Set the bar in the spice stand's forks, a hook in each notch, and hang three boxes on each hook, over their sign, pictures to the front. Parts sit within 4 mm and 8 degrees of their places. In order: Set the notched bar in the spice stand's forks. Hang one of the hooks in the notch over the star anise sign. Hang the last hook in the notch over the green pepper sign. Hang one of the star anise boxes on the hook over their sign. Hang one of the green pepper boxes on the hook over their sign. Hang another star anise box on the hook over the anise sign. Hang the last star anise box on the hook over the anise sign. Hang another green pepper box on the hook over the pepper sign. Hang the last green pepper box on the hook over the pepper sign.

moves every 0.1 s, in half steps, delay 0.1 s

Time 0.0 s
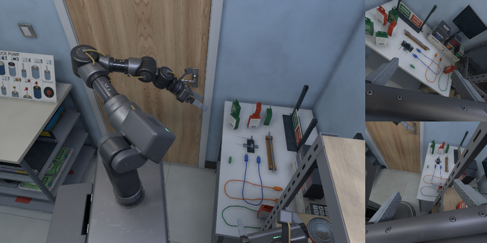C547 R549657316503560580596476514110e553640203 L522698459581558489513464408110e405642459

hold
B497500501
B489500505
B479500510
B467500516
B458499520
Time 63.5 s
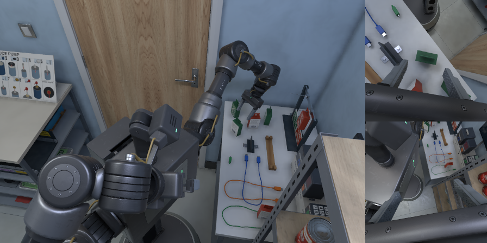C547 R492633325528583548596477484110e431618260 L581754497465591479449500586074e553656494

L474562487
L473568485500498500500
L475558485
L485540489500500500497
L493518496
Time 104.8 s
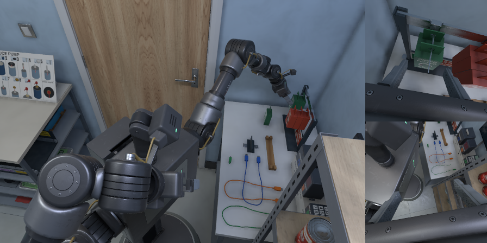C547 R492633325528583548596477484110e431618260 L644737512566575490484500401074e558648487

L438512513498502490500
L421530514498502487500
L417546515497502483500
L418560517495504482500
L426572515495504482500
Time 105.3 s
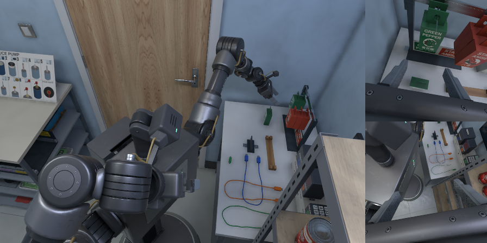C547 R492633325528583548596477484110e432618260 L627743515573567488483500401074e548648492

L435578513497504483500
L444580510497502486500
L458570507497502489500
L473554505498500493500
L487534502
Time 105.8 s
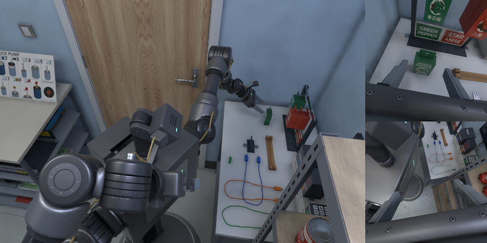C547 R493633325528583548596477484110e432618260 L613761518581557484480500402074e540666503

L496514502501500499500
hold
hold
hold
L517512497
L537526493
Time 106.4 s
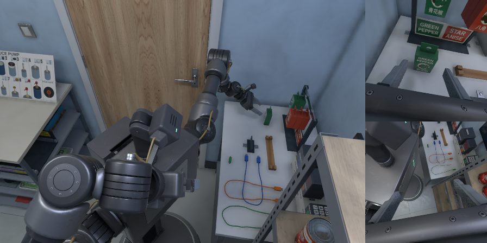C547 R492633325528583548596477484110e431618260 L612764518581556484480500402074e540670505

L556540490
L562542489
L552536488
L532522492
L514508497500500500500
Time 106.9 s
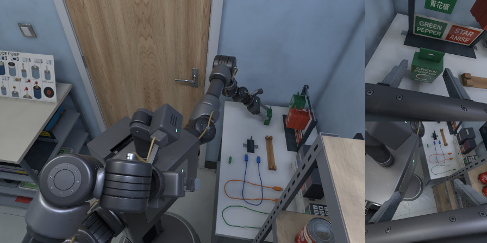C547 R493633325528583548596477484110e431618260 L625773516581556484480500402074e549680504

hold
L500500500
L500500500500500500497
hold
hold
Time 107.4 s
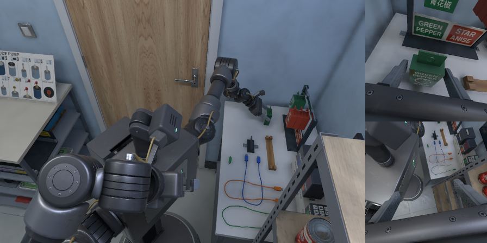C547 R492633325528583548596477484110e431618260 L626774515581556483480500402074e549681504

L500500500500500500497
hold
L499500499500500500497
hold
L500498500500500500497
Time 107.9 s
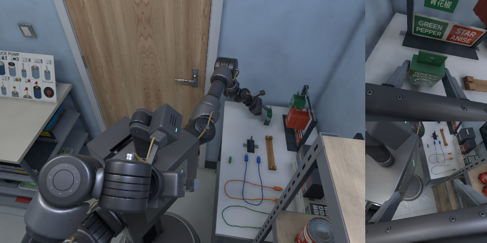C547 R492633325528583548596477484110e431618260 L626774515581556483480500402065e549681504

hold
L499500501500500500497
hold
L500500500500500500497
hold
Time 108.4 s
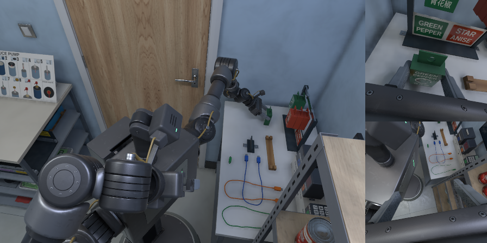C547 R492633325528583548596477484110e431618260 L626774515581556483480500402059e549681504

L500500500500500500497
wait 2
L500496500
L500480500
L499460499500498500500
L499430499
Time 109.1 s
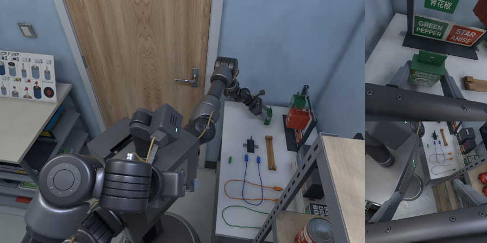C547 R493633326528583548596477484110e432618260 L626771516581556483480500402057e548678504

L497408497500498500500
L497394500500498500500
L497394497500498500500
L504406496500498500500
L511424494500498500500
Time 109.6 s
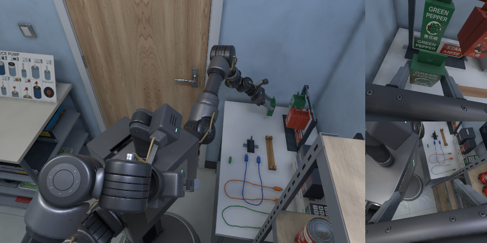C547 R492633325528583548596477484110e432618260 L626751515581556485482500402057e542661501

L517452494
L522470494499498499500
L537484493
L552488491
L553494490500498500500
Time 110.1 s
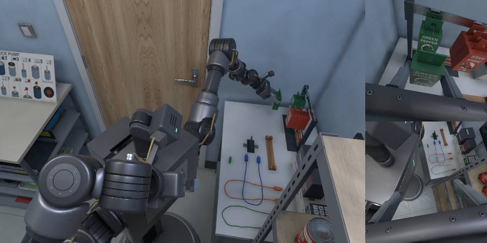C547 R492633325528583548596477484110e432618260 L631739514582556486484500401057e542653497

L542496493
L524498495
hold
hold
hold
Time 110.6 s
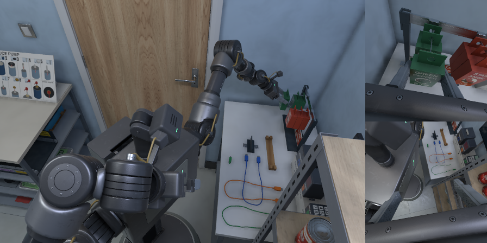C547 R493633325528583548596477484110e431618260 L640738512582556487485500401057e547654496

hold
L508502500501500499500
L518502501
L524504498
L525506496
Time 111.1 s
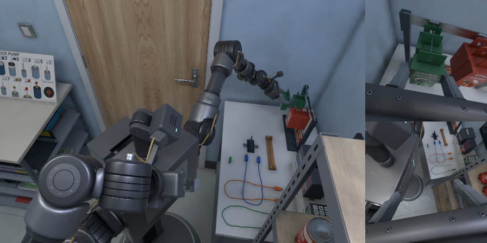C547 R492633325528583548596477484110e431618260 L641738512582556487485500401057e547655496

L524506495
L520506497
L510504498
hold
hold
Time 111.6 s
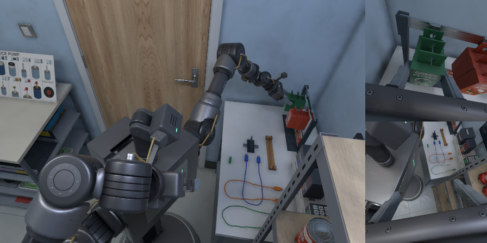C547 R493633325528583548596477484110e431618260 L646740512582556487485500401057e551657496

hold
hold
L500500500500500500517
hold
hold
hold
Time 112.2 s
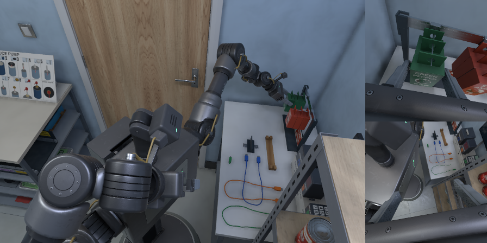C547 R492633325528583548596477484110e431618260 L646740512582556487485500401072e551657496

hold
hold
L489496500
L468488505
L444472510
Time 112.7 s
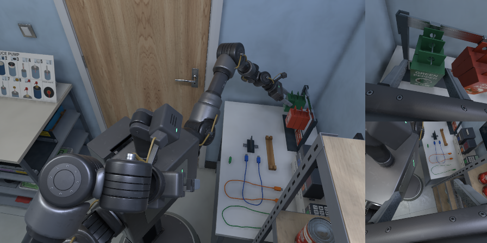C547 R493633325528583548596477484110e431618260 L645739512582556488485500401074e550657496

L425454512
L431440509
L453432506
L476440502
L490452502
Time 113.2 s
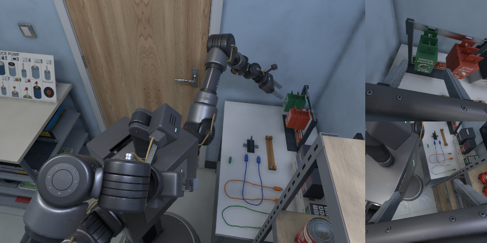C547 R492633325528583548596477484110e432618260 L631727514582555488485501401074e539646494

L486452503
L472438507
L461430507
L463438504
L476460502
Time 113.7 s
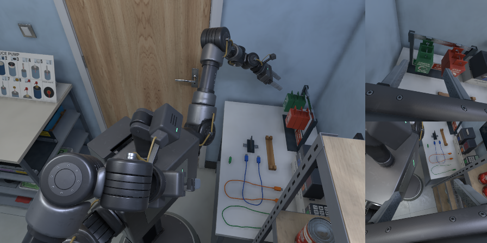C547 R492633326528583548596477484110e432618260 L625712515582556488485500401074e531636490

hold
hold
hold
hold
hold
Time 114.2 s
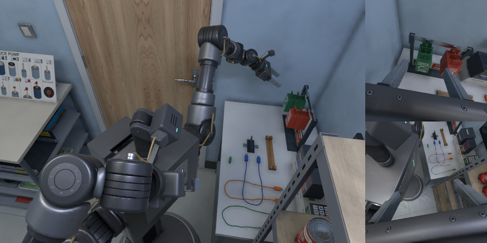C547 R493633326528583548596477484110e431618260 L623709516582556487485500401074e528634488

hold
hold
hold
hold
hold
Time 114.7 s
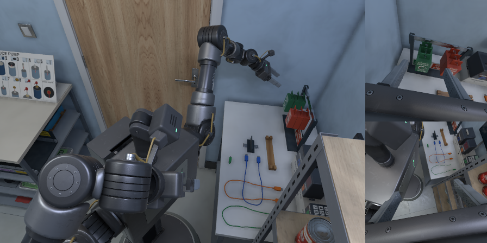C547 R493633325528583548596477484110e431618260 L623709515582556487485500401074e528634488

L499498499
L499498499
hold
hold
hold
hold
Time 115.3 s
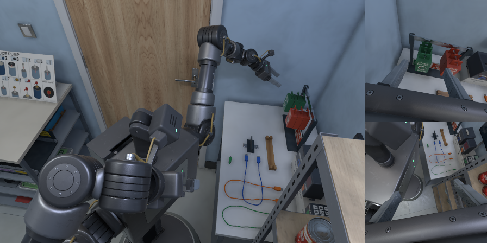C547 R492633325528583548596477484110e431618260 L623709515582556488485500401074e528634488

hold
hold
hold
hold
hold
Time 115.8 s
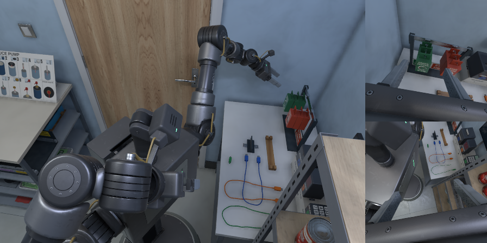C547 R492633325528583548596477484110e431618260 L623709515582556487485500401074e528634488

done
